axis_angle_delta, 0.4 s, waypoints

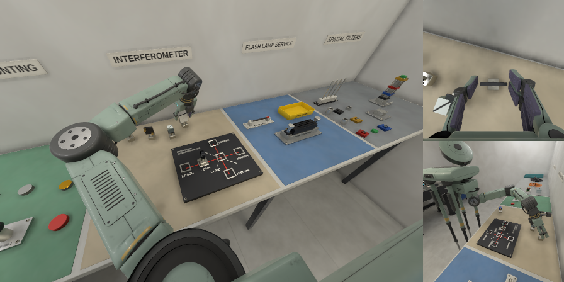R 858 -104 75, 47 13 -87, 28 -96 1, 62. Base. Camera 232 -29 493, 67 -25 -70, -35 -94 0

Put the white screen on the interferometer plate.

position: 0.0 -0.1 -2.0; rotation: -0.41 0.43 -0.81 0.1
base: 0.0 0.0 0.0
